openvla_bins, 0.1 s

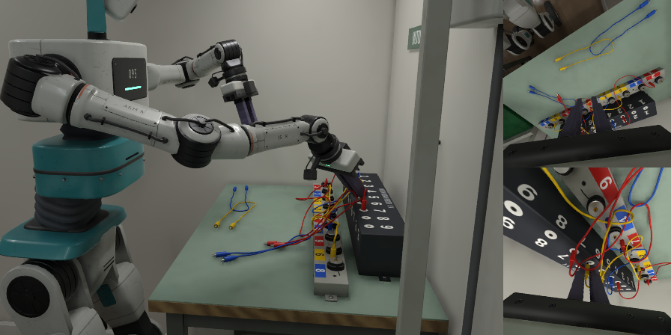R 281 66 1225, 56 60 58, -61 -18 77, 11. L 8 -87 1364, 30 95 6, 46 -20 86, 22. Base. Camera 1251, 1 -97 -22

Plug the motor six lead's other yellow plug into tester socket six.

128 128 131 128 128 128 1 128 128 128 128 128 128 44 128 128 128
